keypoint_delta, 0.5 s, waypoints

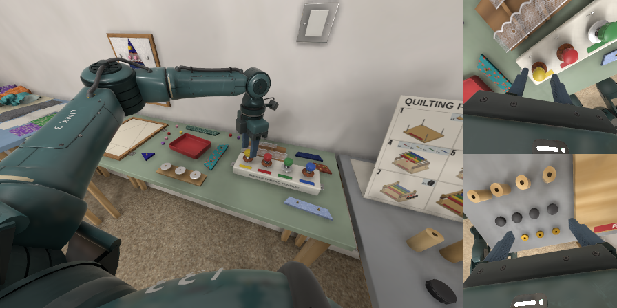R 544 265 14, 0 100 0, 94 0 -35, 110. L 60 316 409, 0 100 0, 38 0 -92, 46. Base. Head 21 40. Camera 407, 0 64 77, 100 0 0

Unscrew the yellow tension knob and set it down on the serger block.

R500500500 L499512500496499499504499502 B500500500
